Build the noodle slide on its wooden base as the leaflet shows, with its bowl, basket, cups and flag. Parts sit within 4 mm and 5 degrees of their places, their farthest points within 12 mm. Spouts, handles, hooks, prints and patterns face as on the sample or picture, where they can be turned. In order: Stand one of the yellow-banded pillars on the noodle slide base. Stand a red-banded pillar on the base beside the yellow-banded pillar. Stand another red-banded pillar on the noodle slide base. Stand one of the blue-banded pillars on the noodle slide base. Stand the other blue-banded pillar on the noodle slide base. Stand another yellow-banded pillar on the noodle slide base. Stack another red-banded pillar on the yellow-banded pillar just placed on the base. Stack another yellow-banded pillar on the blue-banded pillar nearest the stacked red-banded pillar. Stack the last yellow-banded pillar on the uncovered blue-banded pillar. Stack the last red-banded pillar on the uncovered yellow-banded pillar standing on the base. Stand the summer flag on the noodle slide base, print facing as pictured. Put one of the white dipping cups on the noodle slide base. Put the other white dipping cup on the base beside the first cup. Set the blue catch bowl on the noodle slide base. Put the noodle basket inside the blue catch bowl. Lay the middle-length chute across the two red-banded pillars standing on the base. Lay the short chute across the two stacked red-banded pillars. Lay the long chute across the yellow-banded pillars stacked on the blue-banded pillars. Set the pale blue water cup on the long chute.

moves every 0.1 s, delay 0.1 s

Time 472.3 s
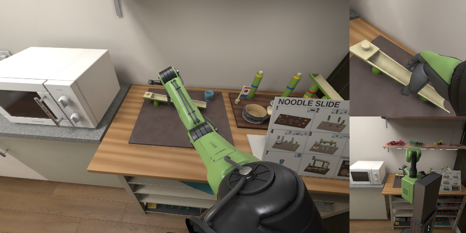C546 R493629411500600500518500598061t515509624i524585625m506584625r490540566e524607328 E460545

Ri500488500m500488500
Rt500511500i500489500m500489500
Rt500499500i500499500m500499500
Rt500507499i500497500m500497499r500500499
Rt501515497i499494498m500494497r500500497
Rt501520496i499492498m500491497
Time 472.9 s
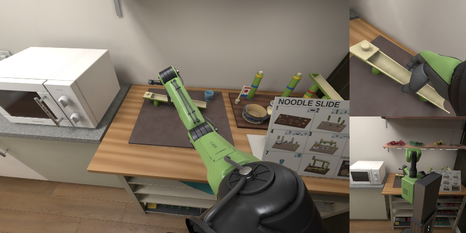C546 R493629411500600500518500598044t515516625i524575626m506575626r490540565e524607328 E460545

Ri499492498r500500497
Rt501519496i499489498m500489497r500500497
hold
Rr500500497
hold
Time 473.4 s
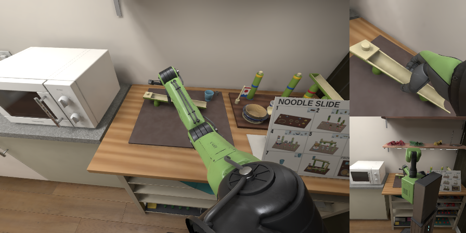C546 R493629411500600500518500598042t515517624i524574625m507574625r490540560e524607327 E460545

Rt501520496r500501497
hold
hold
Rr500501499
R500495500
R500491500
